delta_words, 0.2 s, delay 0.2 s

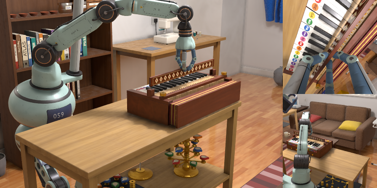R 202 412 1714, 3 100 0, 73 -3 -68, 13, tips 0 -14 148, 13 7 147, -14 6 146. Base. Camera 602, 0 30 95, 100 1 0

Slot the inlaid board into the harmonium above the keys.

R right 2 down 5 ccw 1 close 13t500518490i497488496m503489496 B500500500
